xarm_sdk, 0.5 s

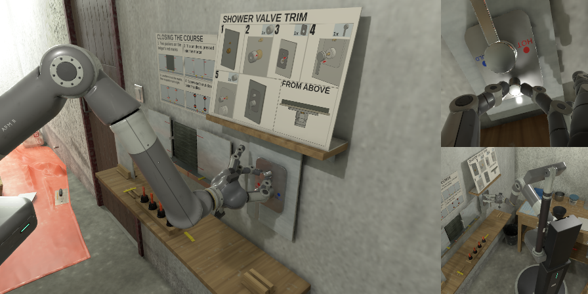R 773 290 331, 75 66 -1, -62 70 37, 17, tips 0 -21 175, 30 106 171, 0 19 177, -30 107 170. Base. Camera 665 -517 749, -2 93 -37, 100 2 0
arm.set_servo_cartesian([773.4, 290.3, 330.6, 91.3, 68.5, 132.8])
arm.set_gripper_position(94)
arm.move_thumb(0.0, -20.8, 175.1)
arm.move_index(30.3, 105.7, 171.1)
arm.move_middle(0.0, 19.4, 177.3)
arm.move_ring(-30.3, 106.7, 170.2)
base.move(0.0, 0.0, 0.0)

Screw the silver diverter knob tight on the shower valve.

arm.set_servo_cartesian([773.6, 290.2, 333.0, 90.1, 67.2, 131.8])
arm.set_gripper_position(13)
arm.move_thumb(0.0, 0.6, 166.2)
arm.move_index(30.3, 97.9, 175.4)
arm.move_middle(0.0, -12.0, 162.0)
arm.move_ring(-30.3, 94.3, 175.8)
base.move(0.1, 0.0, 0.0)
